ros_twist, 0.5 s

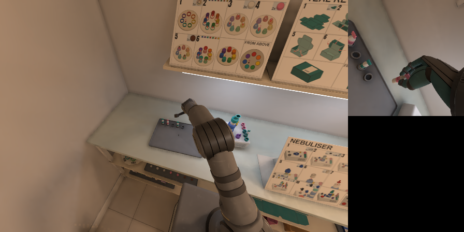R 571 247 112, 6 -20 -98, 96 29 0, 7, tips 12 29 105, 20 49 106, 5 49 105. Base. Head 17 49. Camera 14 183 735, 63 19 -75, 29 -96 0

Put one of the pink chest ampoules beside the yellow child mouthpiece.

twist: {linear: {x: 0.081, y: -0.213, z: 0.037}, angular: {x: -0.09, y: -0.02, z: -0.06}}
gripper: {position: 0.000}
thumb: {thumb_x: 0.000, thumb_y: 0.000, thumb_z: 0.000}
index: {index_x: 0.000, index_y: 0.000, index_z: 0.000}
middle: {middle_x: 0.000, middle_y: 0.000, middle_z: 0.000}
cmd_vel: {linear: {x: 0.000, y: 0.000}, angular: {z: 0.000}}
head: {pan: 0.00, tilt: 0.00}
